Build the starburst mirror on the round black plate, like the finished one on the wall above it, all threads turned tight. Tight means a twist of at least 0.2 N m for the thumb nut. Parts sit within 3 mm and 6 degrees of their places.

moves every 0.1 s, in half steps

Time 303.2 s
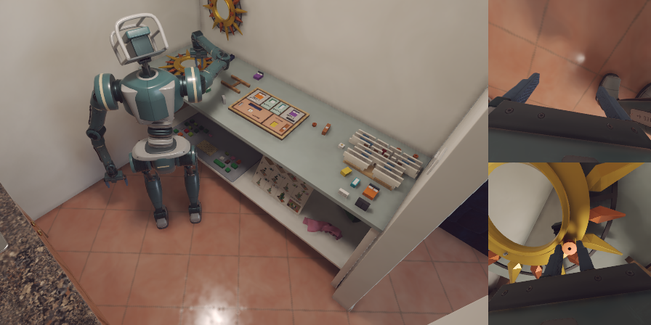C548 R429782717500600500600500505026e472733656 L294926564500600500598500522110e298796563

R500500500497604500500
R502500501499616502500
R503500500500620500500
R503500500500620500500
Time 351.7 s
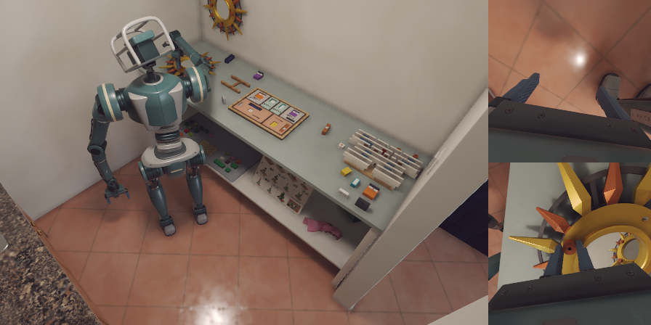C548 R394782715500600500515500599025e442746660 L304926535500600500591500542110e309796534

R500500500499544502500
R500500500500524500500
R500500500500520500500
R500500500500518500500
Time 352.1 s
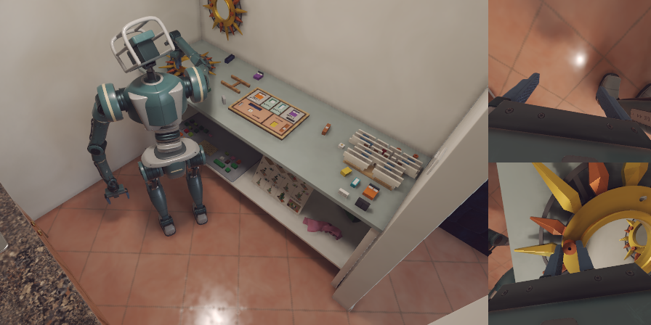C548 R394782715500600500533500594025e441747660 L304926535500600500591500542110e309796534

R500500500500518500510
R500500500500512500508
hold
hold
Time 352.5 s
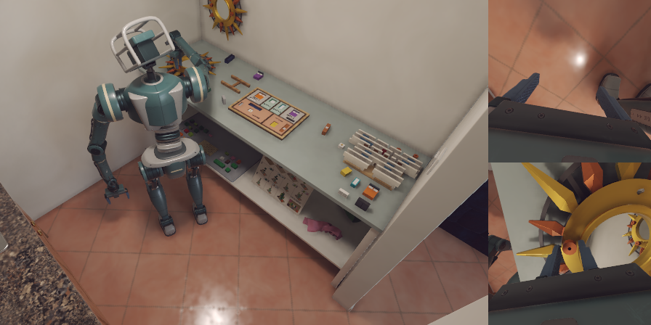C548 R394782715500600501540499592033e441747660 L304926535500600500591500542110e309796534

R500500500500496500500
R500500500500476500500
R500500500500450500500
R500500500500420500500
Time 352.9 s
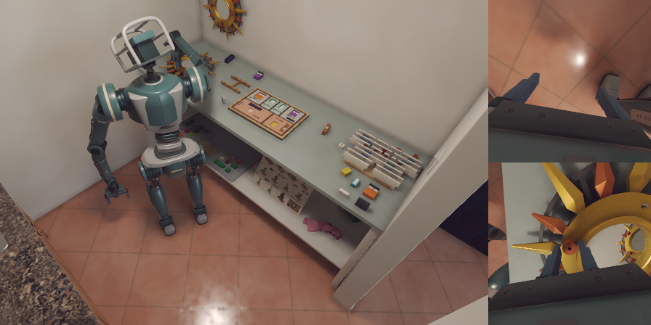C548 R394782715500600500516500599033e441746660 L304926535500600500591500542110e309796534

R500498500500396500500
R500498500501384498500
R500500500501382498500
R500500500501382498500
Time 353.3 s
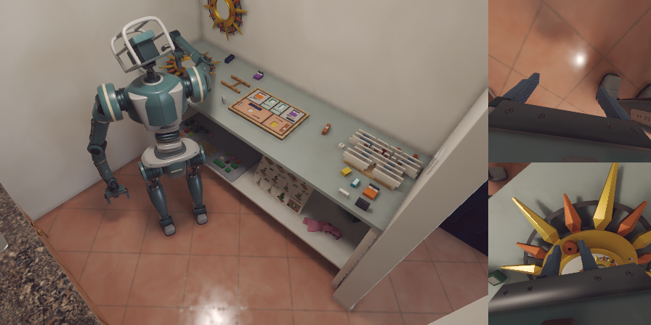C548 R394782715500600500438500579033e443744661 L304926535500600500591500542110e309796534

R500500500500382500500e502494501
R500500500500382500500
R500502500500382500500
R500500500501384498500
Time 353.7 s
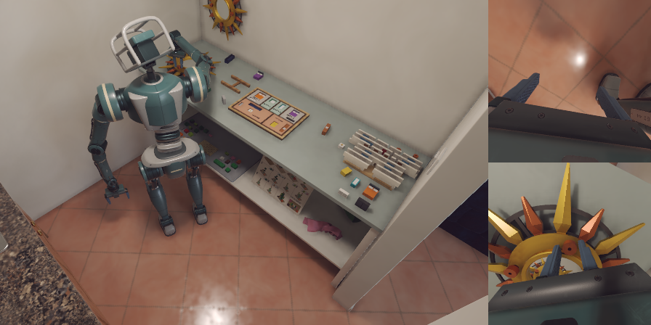C548 R394782715500600499400500506033e444742661 L304926535500600500591500542110e309796535

R500500500503384500500
R500500500502382501500
R502500501500382500500
R500500500501382498500
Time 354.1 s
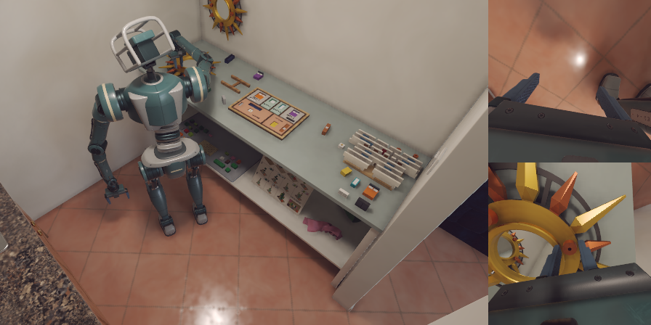C548 R394782715500600500429500429033e445740662 L304926535500600500591500542110e309796535

R500498500501382498500
R500500500500382500500
R500500500500382500500
R500500500500382500500
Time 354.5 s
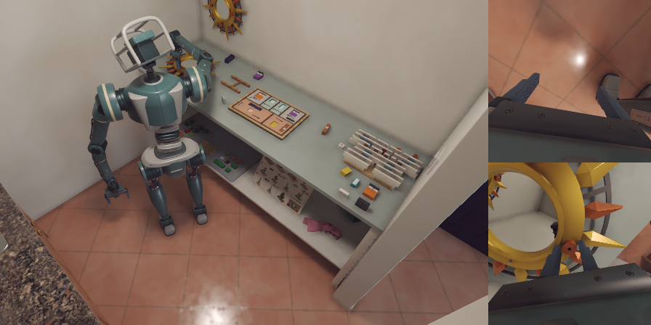C548 R394782715500600500507500400033e446738662 L304926535500600500591500542110e309796535

R500500500501382498500
R500500500501382498500e500500500
R500500500500382500500
R500500500500382500500
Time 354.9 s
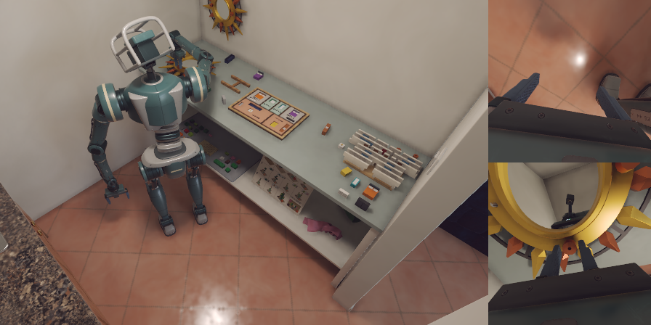C548 R394782715500600500579500439033e446737662 L304926535500600500591500542110e309796534

R500500500500382500500
R500500500501382498500
R500500500500386500500
R500500500500406500500
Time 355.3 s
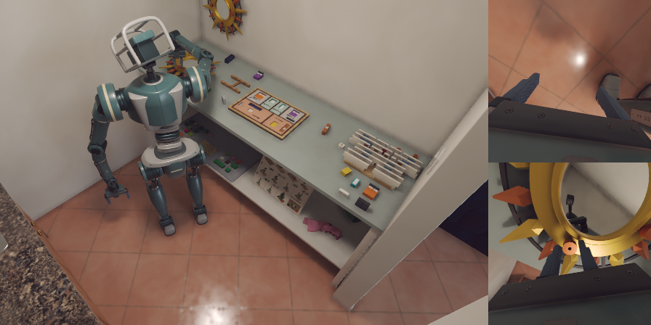C548 R394782715500600500599500517033e446735662 L304926535500600500591500542110e309796534

R500500500500432500481
R500500500500462500500
hold
hold
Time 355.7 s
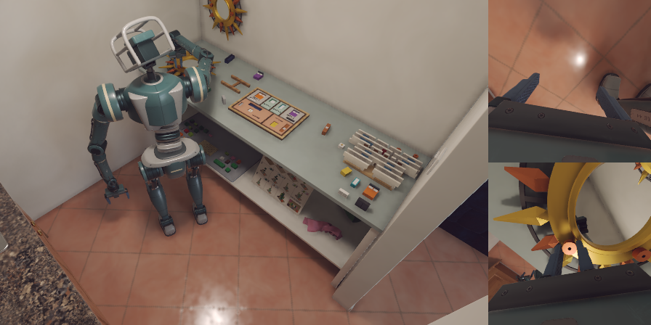C548 R394782715500600500592500539026e446735662 L304926535500600500591500542110e309796534

hold
hold
R500500500500524500500
R500500500500550500500
R500500500500582500500
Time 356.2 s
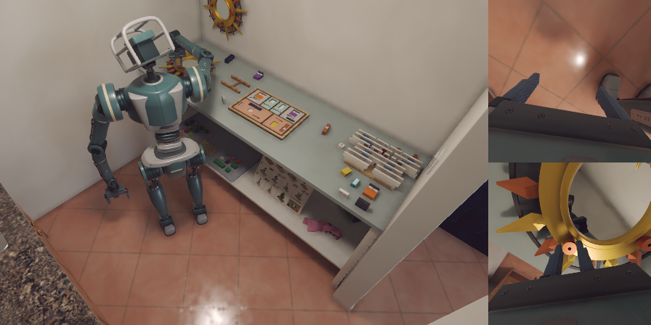C548 R394782715500600500599500516026e446735662 L304926535500600500591500542110e309796534

R500500500500604500500
R500500500500616500500
R500500500499618502500
R500500500499618502500e496512499
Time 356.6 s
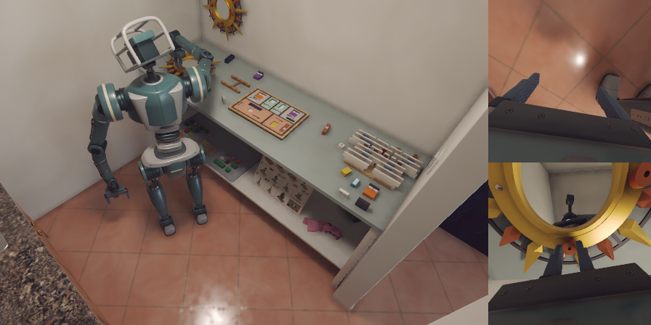C548 R394782715500600500579500439026e446736662 L304926535500600500591500542110e309796534

R500500500499618502500
R502500501500618500500
R502500501500618500500
R502500501500618500500
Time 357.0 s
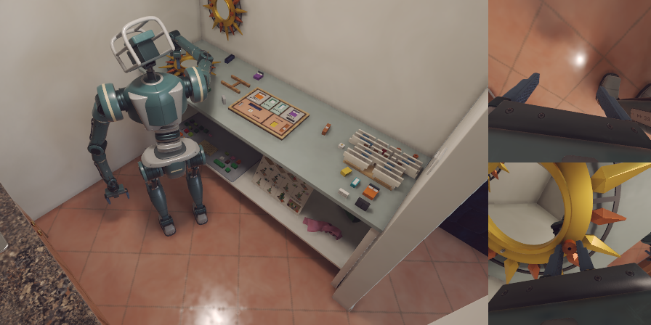C548 R394782715500600500506500400026e445738662 L304926535500600500591500542110e309796534

R501500498499618502500
R501500498499618502500
R501500498499618502500
R501500498498618499500
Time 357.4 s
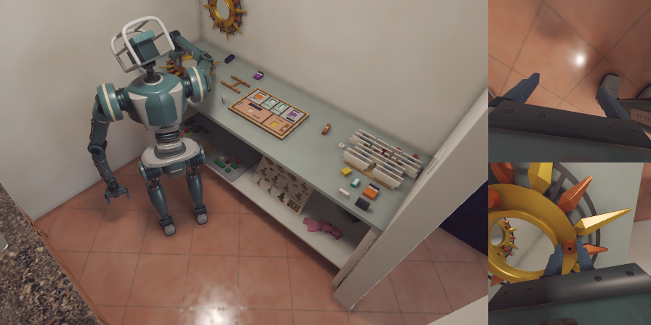C548 R394782715500600500429500429026e445739662 L304926535500600500591500542110e309796534

R501500498497618500500e493514496
R501500498499618502500
R501500498499618502500
R501500498499618502500
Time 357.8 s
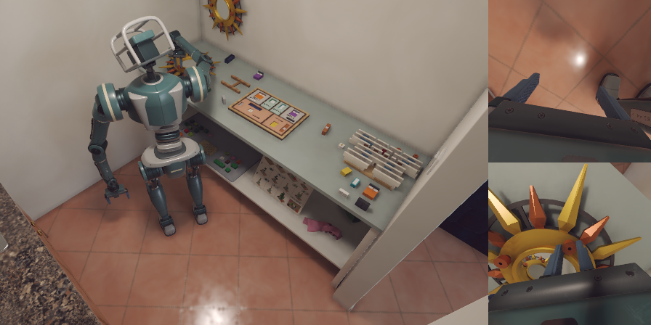C548 R394782715500600500400500507026e444742661 L304926535500600500591500542110e309796535

R501500498499618502500
R501500498499618502500
R500500500499618502500
R500500500499618502500
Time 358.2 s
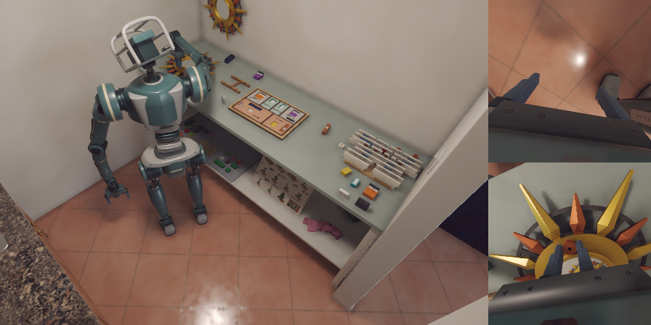C548 R394782715500600500439500579026e443743661 L304926535500600500591500542110e309796535

R500500500499618502500
R500500500499618502500e491518495
R500500500499614502500
R500500500499594502500
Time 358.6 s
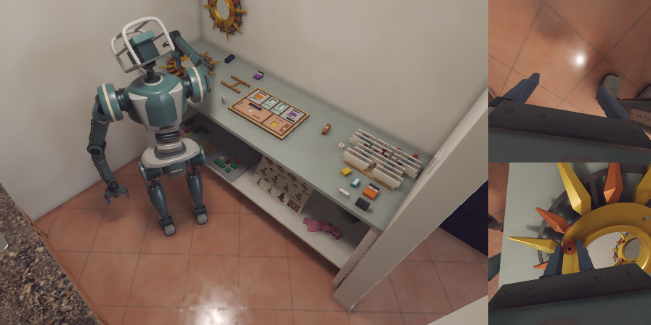C548 R394782715500600500517500599026e441746660 L304926535500600500591500542110e308796534

R500500500500570500510
R500500500500538500508
hold
hold
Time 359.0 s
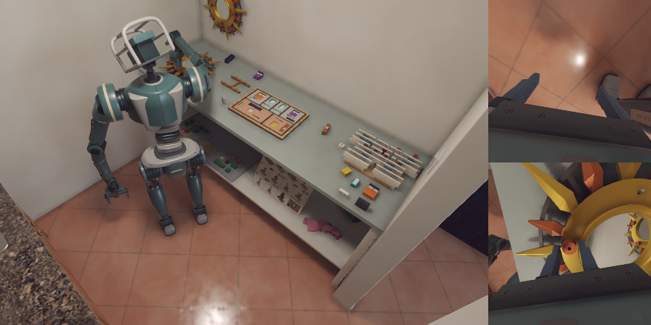C548 R394782715500600500539500592034e441747660 L304926535500600500591500542110e308796534

R500500500499496502500
R500500500500478500500
R500500500500452500500
R500500500500420500500
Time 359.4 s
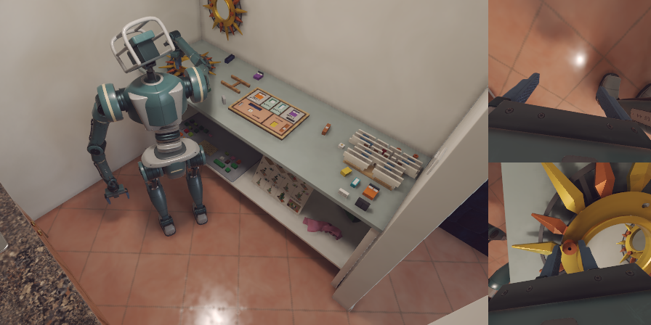C548 R394782715500600500517500599034e441747660 L304926535500600500591500542110e308796534

R500498500500398500500
R500498500501386498500
R500500500501384498500
R500500500500384500500
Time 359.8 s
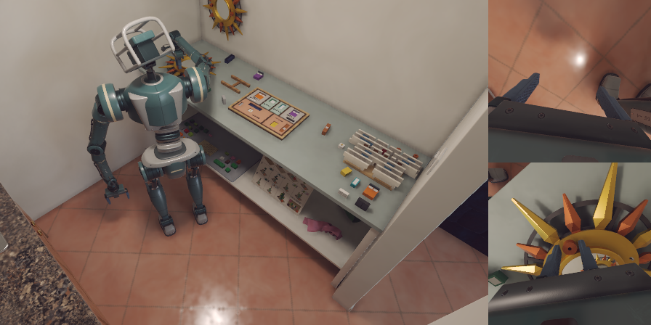C548 R394782715500600500440500580034e443744661 L304926535500600500591500542110e308796534

R500500500500384500500
R500500500500382500500
R500500500502382501500
R500500500502384501500
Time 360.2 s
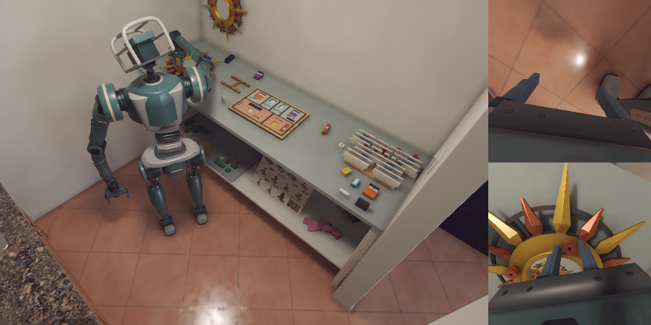C548 R394782715500600500400500508034e444741661 L304926535500600500591500542110e308796534

R501500498501384498500
R500500500501384498500
R500500500500384500500e500496500
R500500500500384500500
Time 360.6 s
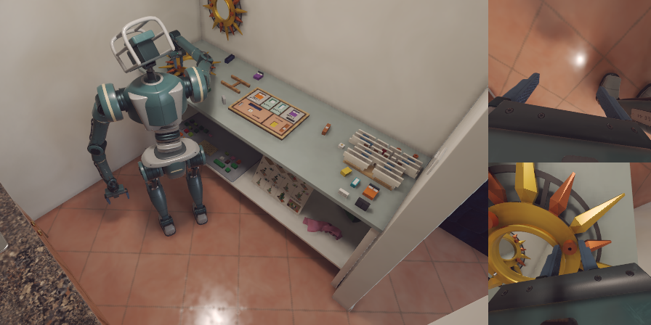C548 R394782715500600499427500432034e445740662 L304926534500600500591500542110e309796534

R500500500501382498500
R500500500503382500500
R500500500500384500500
R500500500500384500500
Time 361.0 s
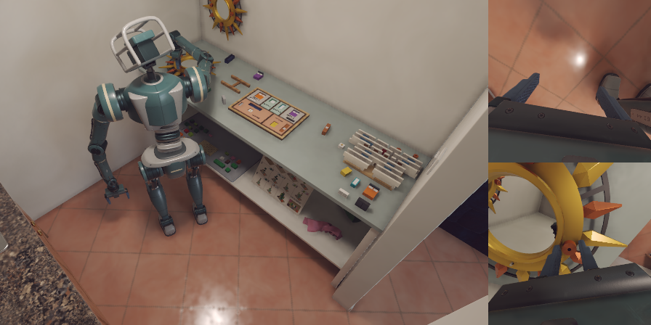C548 R394782715501600500502500400034e446738662 L304926535500600500591500542110e309796535

R499498502500384500500
R500500500501384498500
R500500500501384498500
R500500500500382500500
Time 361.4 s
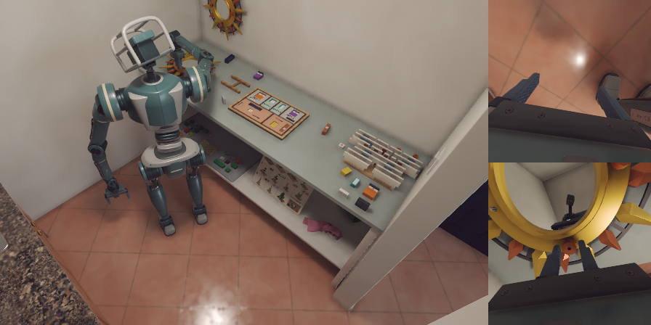C548 R394782715501600501576500435034e446736662 L304926535500600500591500542110e309796535

R502500501500382500500
R500500500500384500500
R500500500501388498500
R500500500501406498500
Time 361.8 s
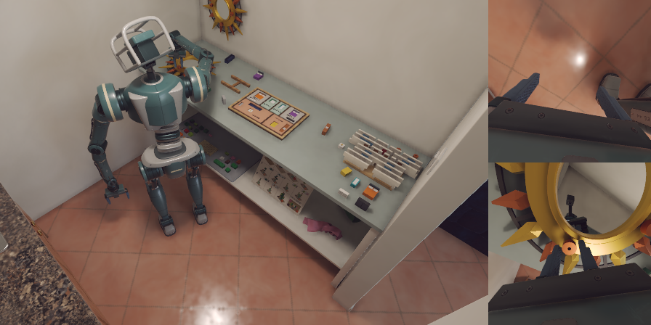C548 R394782715500600501599500511034e447735662 L304926535500600500591500542110e309796535

R500500500500432500481
R500500500500464500500
R500500500500486500500
hold
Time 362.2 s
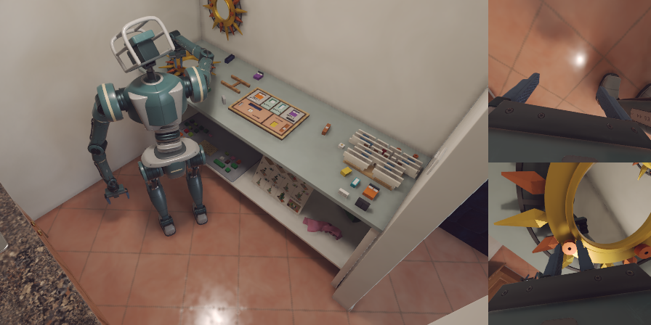C548 R394782715500600500594500534026e447734662 L304926535500600500591500542110e309796535

hold
hold
R500500500500524500500e498508499
R500500500500552500500
R500500500500582500500
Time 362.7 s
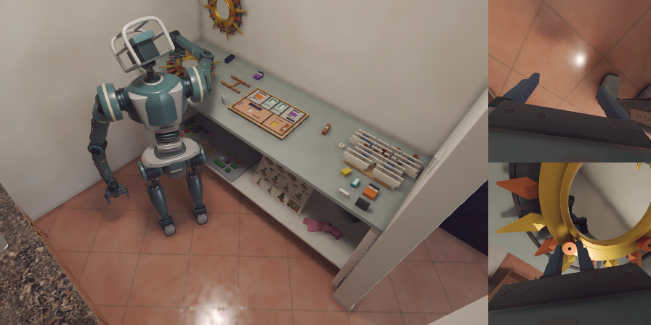C548 R394782715500600500599500517026e447735662 L304926535500600500591500542110e309796535

R500500500499602502500
R500500500499614502500
R500500500499616502500
R500500500499616502500
